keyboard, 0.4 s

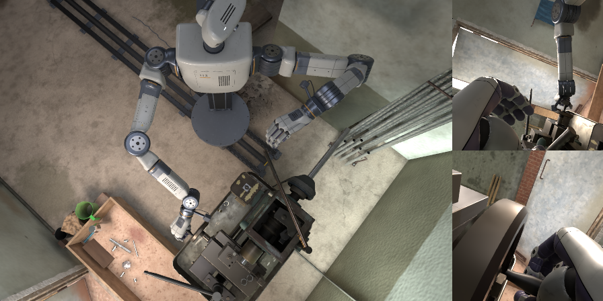R -192 1267 -177, 5 88 -47, -61 -35 -71, 0, tips 12 27 123, 19 31 93, 6 33 87, -9 30 82, -19 32 77. L 179 908 205, -21 81 -54, 92 36 17, 41, tips 15 -19 124, 21 -75 125, 4 -76 125, -12 -76 122, -27 -78 109. Camera 1408, 0 98 18, 100 0 0

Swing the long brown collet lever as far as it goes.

R> r5 index 0 -1 -2 middle 1 -2 -2 L> f2 l1
